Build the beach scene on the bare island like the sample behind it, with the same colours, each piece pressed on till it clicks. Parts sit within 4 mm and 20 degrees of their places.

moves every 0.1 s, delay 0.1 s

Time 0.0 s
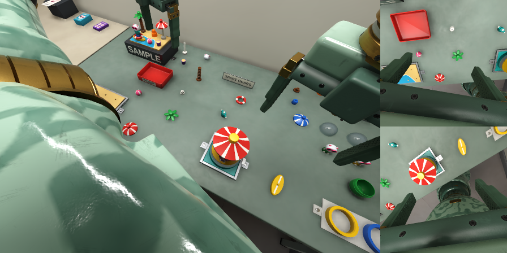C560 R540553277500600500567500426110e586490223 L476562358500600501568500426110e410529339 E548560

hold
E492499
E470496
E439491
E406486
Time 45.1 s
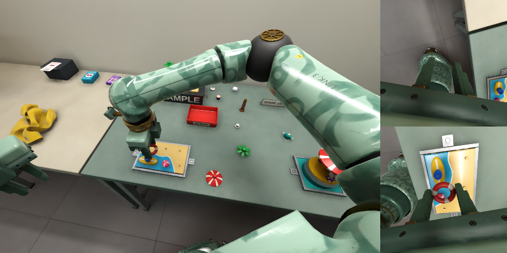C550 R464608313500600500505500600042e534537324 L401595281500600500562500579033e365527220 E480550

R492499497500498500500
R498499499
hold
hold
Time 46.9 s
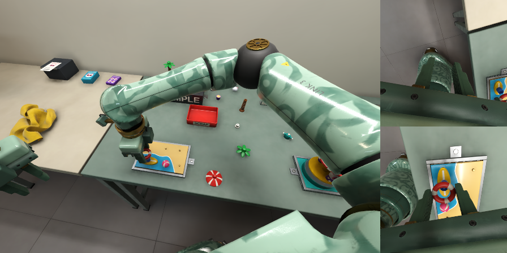C550 R460612312500600500501500600042e530541322 L401595281500600500562500579033e365527220 E480550

R501510500
R500508499
R500507499
R500508499
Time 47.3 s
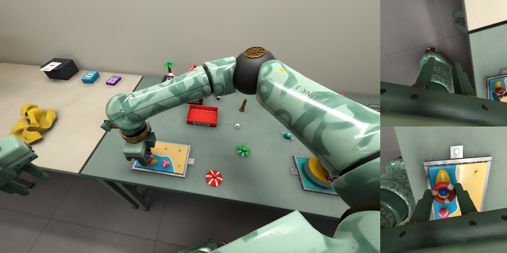C550 R461617312500600500501500600042e530544322 L401595281500600500562500579033e365527220 E480550

R500508500
R500506500
hold
hold
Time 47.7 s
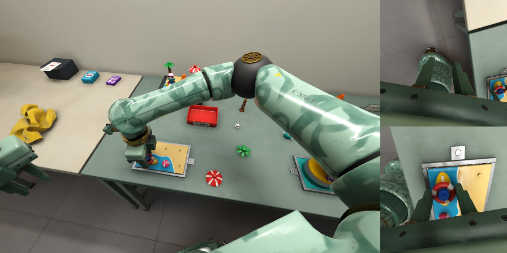C550 R461621312500600500501500600042e529546322 L401595281500600500562500579033e365527220 E480550

R500499500500501500510
hold
R501499500500500500500
hold
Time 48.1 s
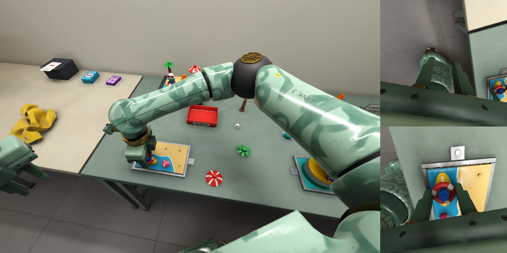C550 R461621312500600500502500600042e529546322 L401595281500600500562500579033e365527220 E480550

hold
hold
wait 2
R500498499
R500490499
